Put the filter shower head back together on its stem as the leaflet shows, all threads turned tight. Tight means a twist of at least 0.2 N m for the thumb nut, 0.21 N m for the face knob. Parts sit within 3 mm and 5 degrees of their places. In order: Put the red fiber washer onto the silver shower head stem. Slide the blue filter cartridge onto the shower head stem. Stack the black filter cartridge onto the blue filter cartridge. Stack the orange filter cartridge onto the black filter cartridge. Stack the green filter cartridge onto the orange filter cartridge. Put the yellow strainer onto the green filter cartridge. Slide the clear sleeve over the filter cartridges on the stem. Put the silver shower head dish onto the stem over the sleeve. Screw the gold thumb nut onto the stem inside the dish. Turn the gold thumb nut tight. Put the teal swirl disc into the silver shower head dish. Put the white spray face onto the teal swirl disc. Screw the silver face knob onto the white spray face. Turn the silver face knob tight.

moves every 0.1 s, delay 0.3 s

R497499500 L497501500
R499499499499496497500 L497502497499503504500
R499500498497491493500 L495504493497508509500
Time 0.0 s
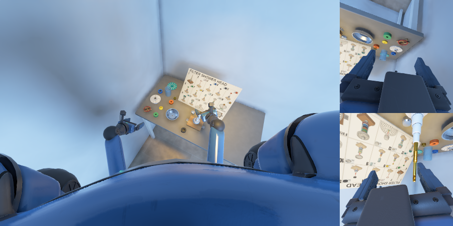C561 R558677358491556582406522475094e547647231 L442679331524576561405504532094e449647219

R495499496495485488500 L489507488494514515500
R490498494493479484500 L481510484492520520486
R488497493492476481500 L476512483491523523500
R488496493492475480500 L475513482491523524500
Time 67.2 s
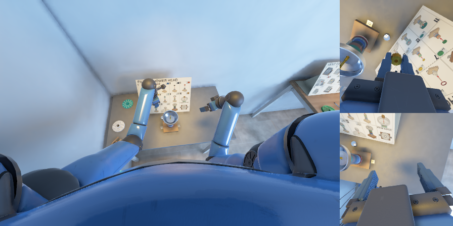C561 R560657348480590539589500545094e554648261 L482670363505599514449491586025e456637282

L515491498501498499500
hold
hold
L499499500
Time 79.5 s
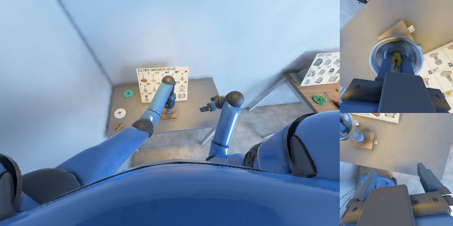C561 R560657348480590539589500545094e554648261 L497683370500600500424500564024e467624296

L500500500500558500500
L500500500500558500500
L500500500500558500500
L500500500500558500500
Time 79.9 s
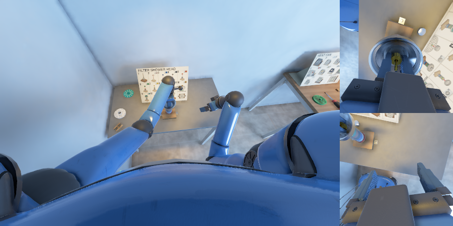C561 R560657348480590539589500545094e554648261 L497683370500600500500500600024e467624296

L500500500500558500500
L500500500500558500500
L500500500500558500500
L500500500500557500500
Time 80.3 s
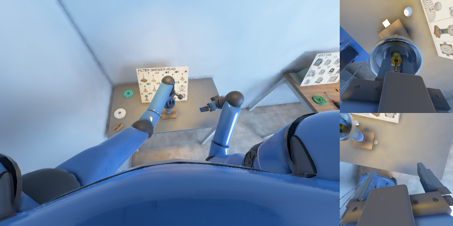C561 R560657348480590539589500545094e554648261 L497683370500600500584500555024e467624296

L500500500500557500500
L500500500500558500500
L500500500500558500500
L500500500500558500500
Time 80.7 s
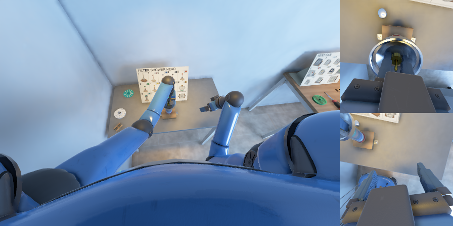C561 R560657348480590539589500545094e554648261 L497683370500600500598500482024e467624296

L500500500500558500500
L500500500500558499500
L501500500500558499500
L500500500500558500500
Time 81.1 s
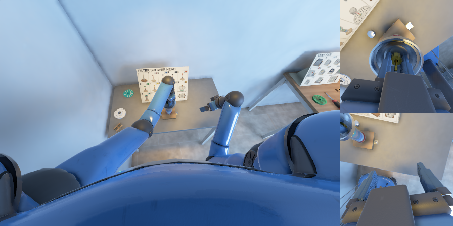C561 R560657348480590539589500545094e554648261 L497683370500600500548500412024e467624296

L500500500500558500500
L500500500500557500500
L500500500501558500500
L500500500501558500500
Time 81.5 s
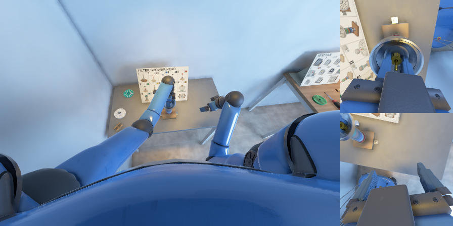C561 R560657348480590539589500545094e554648261 L497683370500600499463499407024e467624296

L500500500500558500500
L500500500500554500510
L500500500500534500500
L500500500500512500500
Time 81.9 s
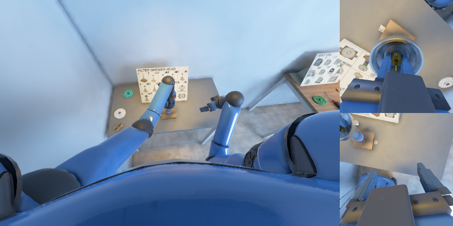C561 R560657348480590539589500545094e554648261 L497683370500600500405500469024e467624296

hold
hold
hold
L500500499
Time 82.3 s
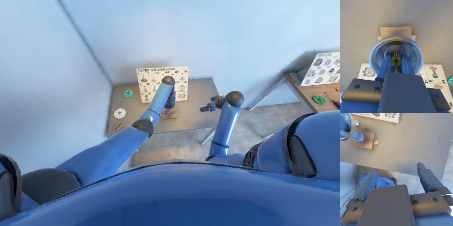C561 R560657348480590539589500545094e554648261 L497683370500600500401500510032e467624296

hold
hold
hold
L500500500500476500500
L500500500500451500500
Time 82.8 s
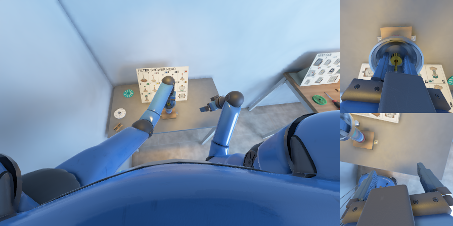C561 R560657348480590539589500545094e554648261 L497684370500600500401500510034e467624296

L500499500500443500500
L500499500500442500500
L500500500500442500500
L500500500500442500500
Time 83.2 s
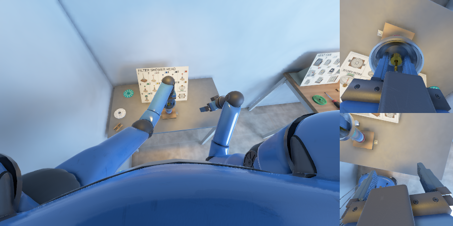C561 R560657348480590539589500545094e554648261 L497684370500600500411500454034e467624296

L500500500500442500500
L500499500500443500500
L500499499500442500500
L500500499500442500500
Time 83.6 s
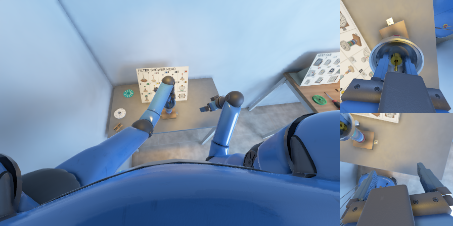C561 R560657348480590539589500545094e554648261 L497684370500600500480500402034e467624296

L500500500500443500500
L500500500500442500500
L500500500500442500500
L500500500500442500500
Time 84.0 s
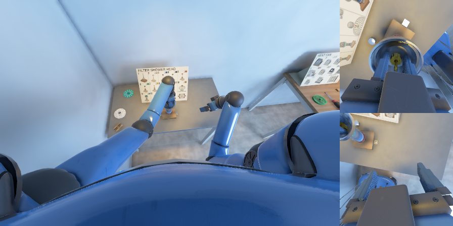C561 R560657348480590539589500545094e554648261 L497683370500600500570500429034e467624296

L500499500500443500500
L500499499500443499500
L500500499500442499500
L500500500500442500500
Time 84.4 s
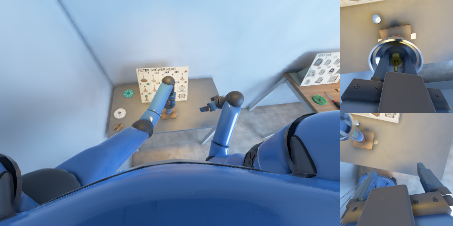C561 R560657348480590539589500545094e554648261 L497684370500600500600500498034e467624296

L500499500500442500500
L500500500500442500500
L500500500500443500500
L500499500500443500500
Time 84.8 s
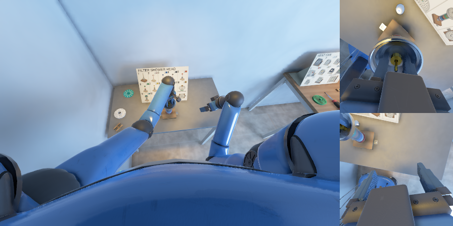C561 R560657348480590539589500545094e554648261 L497683370500600500565499576034e467624295

L500499500500442500500
L500500500500442500500
L500500499500442500500
L500500499500446500480
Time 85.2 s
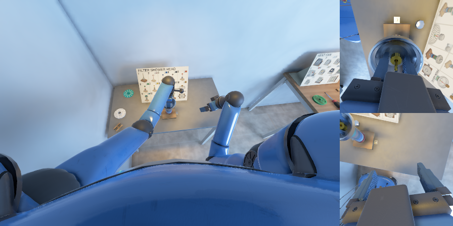C561 R560657348480590539589500545094e554648261 L497683370500600500472500596034e467624296

L500500500500467500500
L500500500500489500500
L500499500500498500500
hold
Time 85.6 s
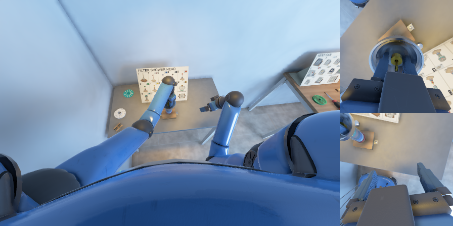C561 R560657348480590539589500545094e554648261 L497684370500600500421500561028e467624296

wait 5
L500499499
hold
hold
L501499498500525500500
L501499499500549500500
L501499499500557500500
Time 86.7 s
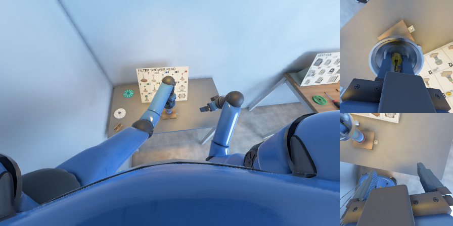C561 R560657348480590539589500545094e554648260 L497684370500600500421500561024e467624295

L500499499500558500500
L500499499500558500500
L500499499500558500500
L500499499500558500500
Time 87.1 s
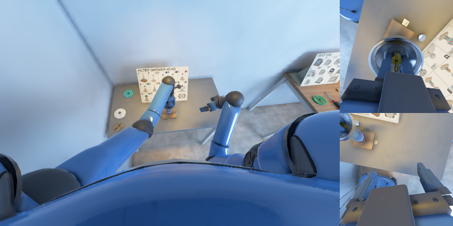C561 R560657348480590539589500545094e554648260 L497684370500600500478500597024e467624295

L501499499500557500500
L501499499500557500500
L501499499500558500500
L501499499500558500500
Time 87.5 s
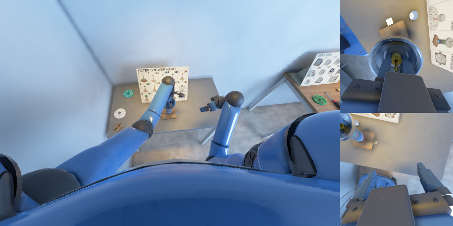C561 R560657348480590539589500545094e554648260 L497684370500600500569500572024e467624295

L501499499500558500500
L501499499500558500500
L501499499500558500500
L501499499500558500500
